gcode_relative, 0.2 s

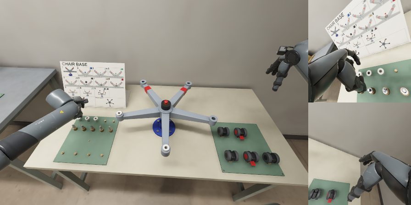R 499 -578 371, 0 -1 -100, 82 -57 0, 96, tips 17 -13 122, 29 106 123, 6 107 125, -18 107 121. L 697 297 120, 0 0 -100, -98 -18 0, 21, tips 17 -20 108, 26 -72 109, 6 -44 75, -13 -40 67. Base. Head -10 46. Camera 129 -14 711, 69 -12 -72, -18 -98 0

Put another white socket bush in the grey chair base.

T2 G91 G1 X16.6 Y31.1 Z-23.8 A-0.4 B-0.2 C3.8 S21.6
